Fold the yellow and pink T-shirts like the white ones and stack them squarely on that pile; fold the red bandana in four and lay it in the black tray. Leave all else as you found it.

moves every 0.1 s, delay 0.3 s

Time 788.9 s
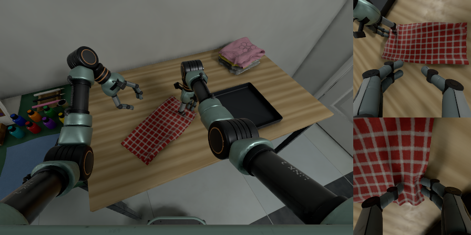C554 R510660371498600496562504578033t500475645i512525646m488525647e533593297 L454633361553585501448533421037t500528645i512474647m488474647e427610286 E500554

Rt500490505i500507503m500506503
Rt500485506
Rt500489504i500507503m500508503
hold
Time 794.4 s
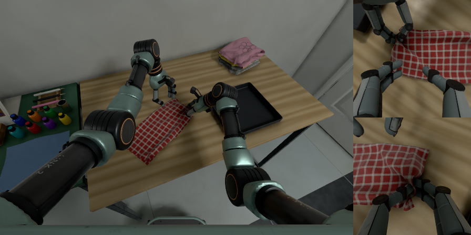C554 R510659371447579530554504584000t500494642i512507645m488507644e545619275 L487642373525596489439507421041t500530645i512472647m488472647e457590300 E500554

R503495503509500507500t500515492i500488494m500488495
R504493504509500506500t500509496i500492497m500493497 L500499499500500500500
R503493503t500506497i500495498m500495498 L500499498
Ri500494498m500494498
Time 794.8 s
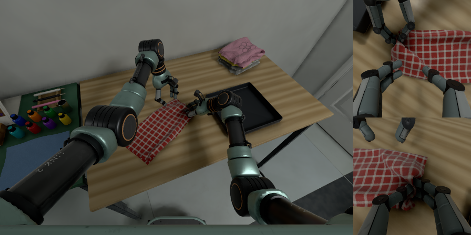C554 R511659371439569539554499584000t500494642i512507645m488507644e549623269 L488642374522597489438506422041t500530645i512472647m488472647e459587302 E500554

Rt500507497
hold
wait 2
R499499499
R498499499 L499499497
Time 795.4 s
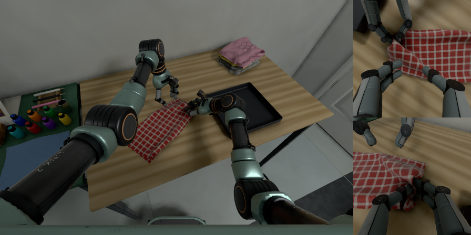C554 R512657373437564543554496584000t500493643i512507645m488507645e551624268 L488642374522597489438505422041t500530645i512472647m488472647e459586302 E500554

R498499500501500500500
hold
R500499499 L500498498
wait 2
L501499503500493501500
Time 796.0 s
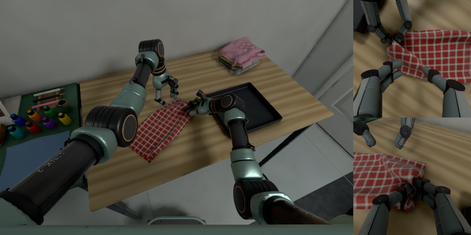C554 R511657373436564544554496584000t500493643i512507645m488507645e551624268 L488642373522597489438506422041t500530645i512472647m488472647e459587301 E500554

L502499508500486501500t500499500
L502498510500483501500
L502499509500483500500
L502499509501483500500
L502499509501483500500
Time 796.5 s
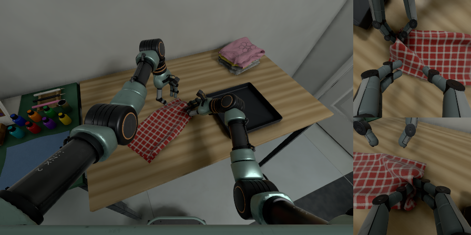C554 R511657373436564544554496584000t500493643i512507645m488507645e551624267 L489642375522597490443505418041t500530645i512472647m488472647e459585302 E500554

L502499509501484500500
L502499508502484499500t500499500i500501500m500502500
L501500506502485499500m500501500
L502500506501485499500m500501500
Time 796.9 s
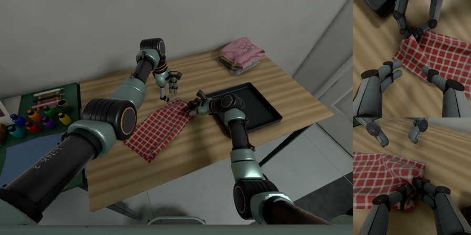C554 R511657373437564544554496584000t500493643i512507645m488507645e551624267 L490643379523597496465505406040t500529645i512472647m488472647e459582304 E500554

L502499507501485499500
L502499506501486498500i500501500
L501500504501487498500
L501500504501487498500
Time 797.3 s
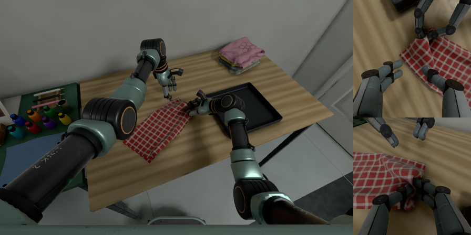C554 R511657373437564544554496584000t500493643i512507645m488507645e551624267 L491643384524597504490507401039t500529645i512472647m488473647e459582304 E500554

L501500503501488498500
L502500502500488498500i500501500m500501500
L502500502500489498500t500499500
L501500501499490499500
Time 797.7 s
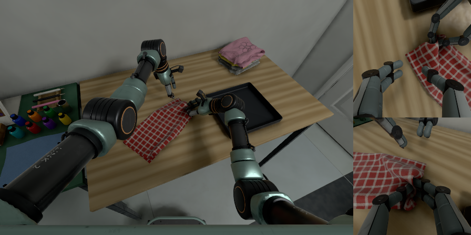C554 R511657373437564544554496584000t500493643i512507645m488507645e551624267 L492643387525596510510507401038t500528645i512473647m488473647e459582304 E500554

L501500500499490499500t500499500m500501500
L501500499499490498500i500501500
L501501498499491498500t500499500
L500502498499492499500m500501500
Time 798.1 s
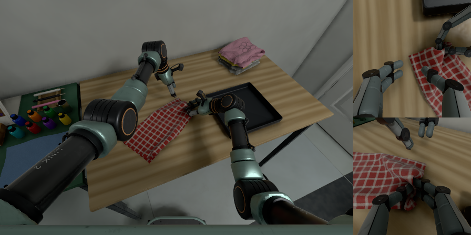C554 R511657373437564544554496584000t500493643i512507645m488507645e551624267 L493644389526596513526506404037t500528645i512474647m488473647e459583303 E500554

L501503498499492499500t500499500
L501504498500492499500i500501500
L501504499501493498500t500499500m500501500
L500504498501494498500
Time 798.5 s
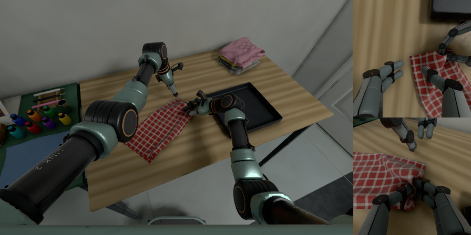C554 R511657373437564544554496584000t500493643i512507645m488507645e551624267 L493645389526595515539504408035t500527645i512474647m488474647e459584303 E500554

L500505498501494498500t500499500m500501500
L500506498501495499500i500501500
L501506498501495499500m500501500
L501506498501496499500
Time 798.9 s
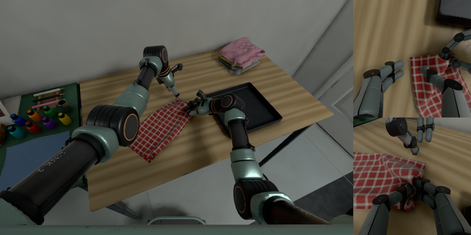C554 R511657373436564544554496584000t500493643i512507645m488507645e551624267 L494647390526595518548503413034t500526645i512475647m488475647e460587301 E500554

L501505498502496499500
L500505498502497499500m500501500
L500506498503498499500t500499500
L499505499503498499500
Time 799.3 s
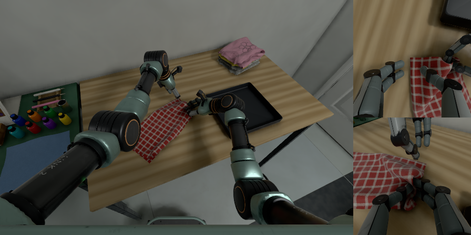C554 R511657373437564544554496584000t500493643i512507645m488507645e551624267 L494650390526594521555503416032t500525645i512476647m488476647e460590299 E500554

L500505498502499499500
L500504498502499499500
L500505498
L500506498501500500500
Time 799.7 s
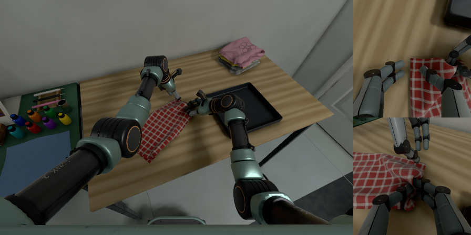C554 R511657373437564544554496584000t500493643i512507645m488507645e551624267 L494653390527593525558506419031t500525645i512476647m488477647e461594297 E500554

L500505499
L500506499
L500504499
L500504498
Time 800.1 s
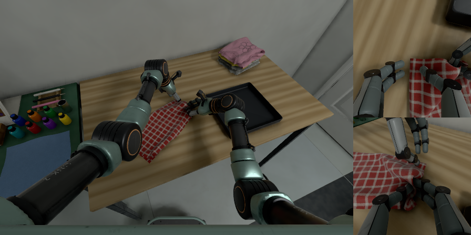C554 R511657373437564544554496584000t500493643i512507645m488507645e551624267 L494655390527592527558507419031t500524645i512476647m488477647e461595296 E500554

L500503498500500500500
L499502498
L499501499
L500501499
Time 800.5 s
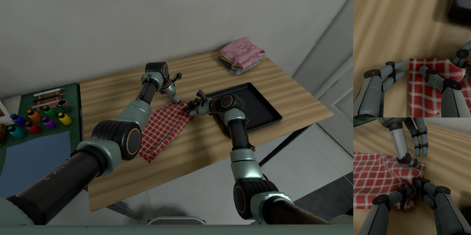C554 R511657373437564544554496584000t500493643i512507645m488507645e551624267 L495658390527592527558507419031t500524645i512476647m488477647e460595296 E500554

hold
L500500498
hold
L499499498
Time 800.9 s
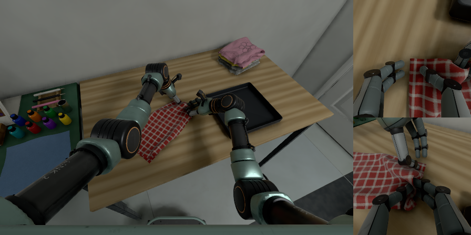C554 R511657373437564544554496584000t500493643i512507645m488507645e551624267 L495659390527592527558507419031t500524645i512476647m488477647e460594297 E500554

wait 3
L500499498
L500500498
Lt500496499i500503499m500504499
L500499497t500491497i500507498m500507498
Lt500486496i500511497m500511497
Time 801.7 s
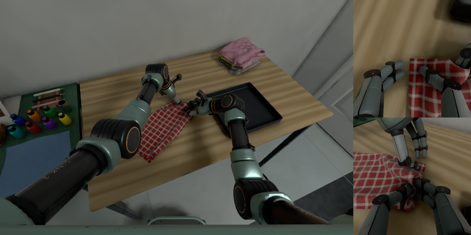C554 R511657373437564544554496584000t500493643i512507645m488507645e551624267 L495660390527592527558507419031t500524645i512476647m488477647e460594297 E500554

Li500509498m500509498
L500498498t500490497i500509498m500509498
Lt500506503i500497502m500496502
L501499497t500509504i500495503
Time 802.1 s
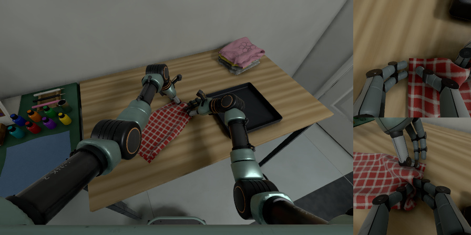C554 R511657373437564544554496584000t500493643i512507645m488507645e551624267 L495660389527592527558507419016t500516643i512482645m488483645e460594296 E500554

L501499497t500508504m500495503
L501498496t500499500i500501500m500501500
Lt500492498i500506498m500506499
L501499497t500485494i500511496m500512496
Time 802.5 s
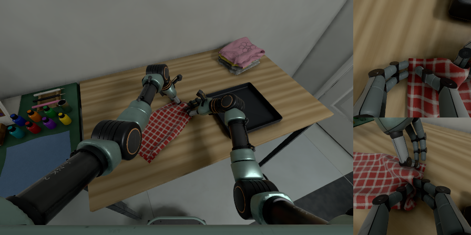C554 R511657373437564544554496584000t500493643i512507645m488507645e551624267 L495660389527592527558507419013t500515644i512485646m488485645e461595296 E500554

L501499497t500482492i500514495m500515495
Lt500505503i500497502m500497502
hold
Lt500511505m500492503
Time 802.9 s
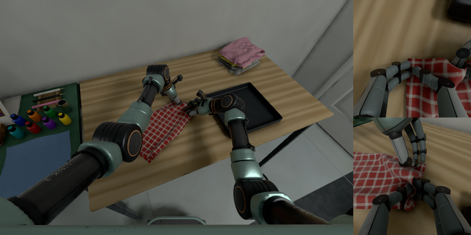C554 R511657373437564544554496584000t500493643i512507645m488507645e551624267 L496660388527592527558507419000t500507641i512491644m488492644e461596295 E500554

L499499498i500497501
Lm500497501
Lm500497501
L500499498t500502500i500498500m500495501
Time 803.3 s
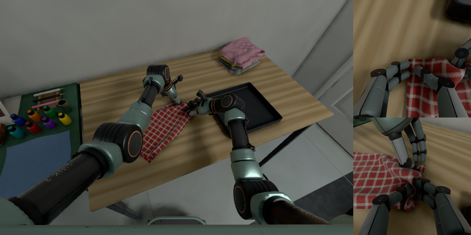C554 R511657373437564544554496584000t500493643i512507645m488507645e551624268 L496660388527592527558507419009t500514645i512487646m488488646e461596295 E500554

L499496499499500501500m500494501
L499493499t500504500i500497500m500493500
L499490500499501500500m500496500
L499489500499501499500t500504500i500496500m500498500
L498488500499500499500
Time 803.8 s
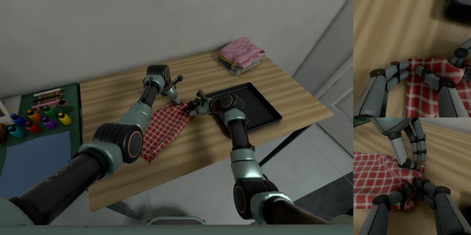C554 R511657373436564544554496584000t500493643i512507645m488507645e551624268 L496660388527593527558506419014t500516645i512485646m488485647e461596295 E500554

L498487500499500498500t500503500i500496500m500498500
R499497499 L496487499
R499495498 L494485499499500498500t500504500i500496500m500496500
R499493498500499501500 L492484497499500498500
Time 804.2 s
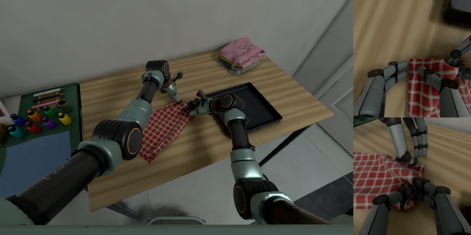C554 R511657373437564544554496584000t500493643i512507645m488507645e551624267 L495656389527593525558505419022t500520645i512482646m488481647e461594296 E500554

R499492498 L490482497499500497500t500504500i500496500m500496500
R499490498 L488482497500500497500
R499489498500499500500 L486482497500500497500t500502500i500497500m500497500
R499490498 L486484495500499497500
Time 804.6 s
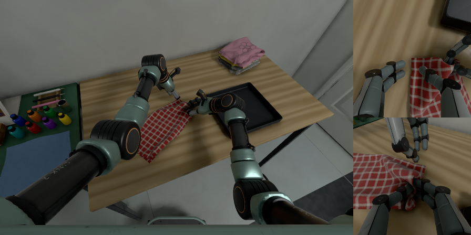C554 R511656373436563543553496585000t500493643i512507645m488507645e551624267 L493650389530592524558502418029t500524645i512478646m488477647e460595296 E500554

R499489498501499500500 L487484495500499496500t500501500
R499490497501498500500 L488485493500499496500t500501500
R500490497 L488486492500500496500
R500490497500498500500 L488487490500500495500
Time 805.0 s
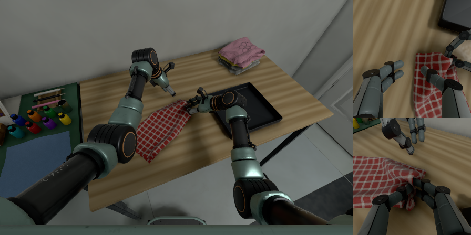C554 R511653372435563543552496585000t500493643i512507645m488507645e551623268 L489644388533591524558500419035t500526645i512475646m488474647e457598295 E500554

R500490497500498500500 L487488489501499495500t500501500i500499500m500499500
R500490496500498500500 L487488487501499495500
R501490496500498500500 L488488485501499495500
R501490496501497500500 L487489485502500494500
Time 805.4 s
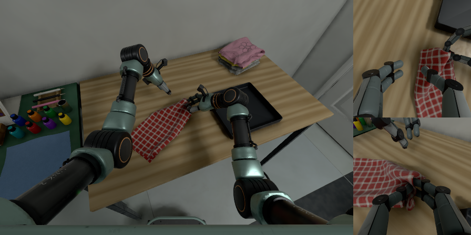C554 R511648371434563541550496586000t500493643i512507645m488507645e551623268 L483638385539589524559496419036t500527646i512474646m488474647e453602293 E500554

R501489496501497500500 L487489484502500494500t500501500i500499500
R500489496500497500500 L487489483502500494500
R500488495500497500500 L487489483503500494500
R501488495501497500500 L486490483504500494500
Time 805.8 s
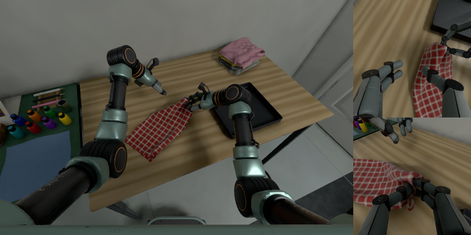C554 R511645370433563540548496588000t500493643i512507645m488507645e552623269 L479633380545585527560494420038t500528646i512473647m488473647e449608288 E500554

R501489494501497500500 L487490483504500494500m500499500
R501488494500497500500 L487490482504501494500
R501487495500496499500 L487490483504501494500
R501487495501496499500 L487490485505502494500
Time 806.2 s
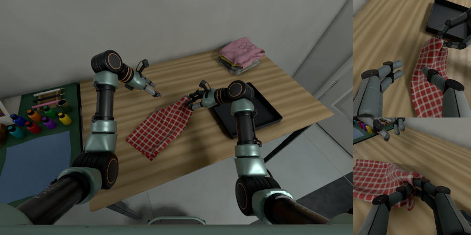C554 R511640369431563537543495590000t500493643i512507645m488507645e553623269 L473629373552579531559492420039t500529646i512472647m488473647e442614282 E500554

R501487494501496500500 L487491486505502494500
R501486494501496500500 L487491486505502495500
R501485495501496499500 L488490486506502495500
R500485494500496499500 L488490487507503495500
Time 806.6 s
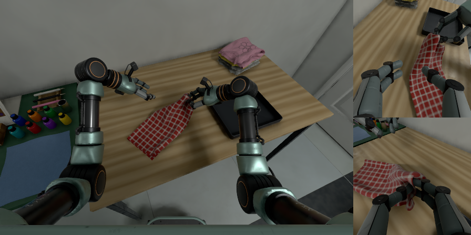C554 R511635367430563534539493592000t500493643i512507645m488507645e553622271 L468624366559572535557493418039t500529646i512472647m488472647e433619275 E500554

R500484494500496499500 L488491489507504495500
R500483494501495499500 L488491490507505495500
R500481493501495498500 L488490490507505496500
R500481492501495498500 L488490489507506496500
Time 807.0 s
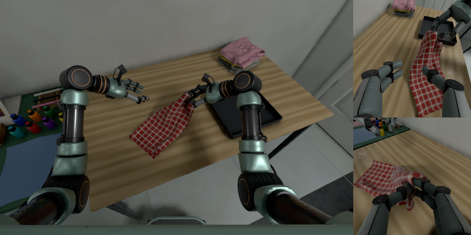C554 R512630364429563530533492594000t500493643i512507645m488507645e554622272 L462621361565565539554496416039t500529646i512472647m488472647e423621268 E500554

R500480492501495498500 L488490490508507496500
R500479492501495498500 L488492490508507496500
R500477492501495498500 L488492491507508496500
R500477492501495498500 L488491491507509497500
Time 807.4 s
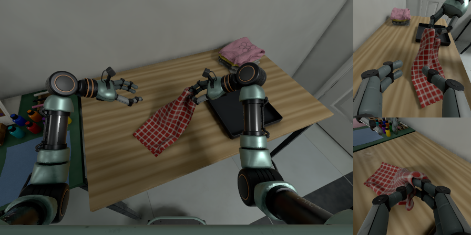C554 R512623362429565526527490596000t500493643i512507645m488507645e554620275 L458617357572557540548502412040t500529646i512472647m488472647e411620263 E500554

R500478492501495497500 L489491492507510497500
R500476491501495497500 L489492492507511497500
R500478491501495497500 L490492493506511497500
R500485494 L493494495504508498500
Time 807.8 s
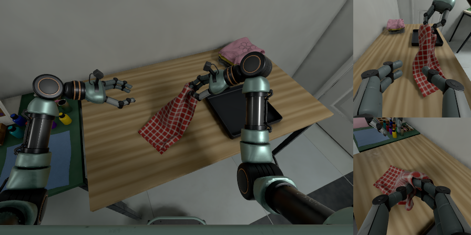C554 R512615359429566523520488597000t500493643i512507645m488507645e554618279 L453614354578549538539508408040t500529646i512472647m488472647e401617259 E500554

hold
hold
R501499499
hold
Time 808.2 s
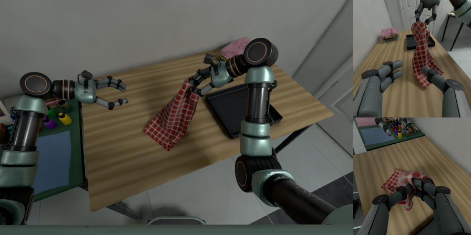C554 R512606356430569519513486598000t500493643i512507645m488507645e553615282 L449610351586543529525516404040t500529646i512472647m488472647e396614259 E500554

hold
R501499499 L501499499
L502499499
hold
hold
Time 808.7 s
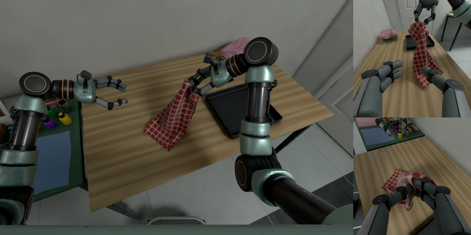C554 R511606356430569519513486598000t500493643i512507645m488507645e553615282 L449610351586542529524516404040t500529646i512472647m488472647e396614259 E500554

R501499499
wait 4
Re500497499 L501500499e503498500
Re500495497 Le504495500
R501500499e500493496 Le504493499
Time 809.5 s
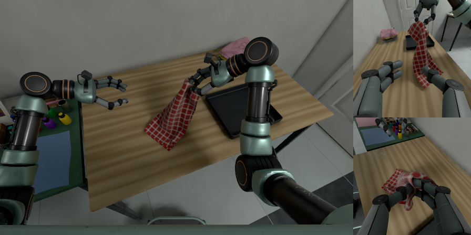C554 R512606356430569519513486598000t500493643i512507645m488507645e553615282 L449610351586542529524516404040t500529646i512472647m488472647e396614259 E500554

Re500493495 Le504493499
Re500492495 Le505491498
Re500490494 Le505490498
Re500489493 Le506489498
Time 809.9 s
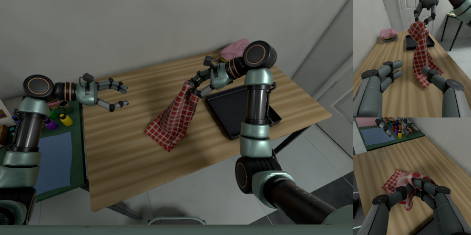C554 R512608356430569519513486598000t500493643i512507645m488507645e553616281 L449613351586542529524516404040t500529646i512472647m488472647e397615259 E500554

Re500488493 Le506487498
R501500498e500486492 Le507486498
Re500485492 L500500499e507485497
Re500484492 Le507484498
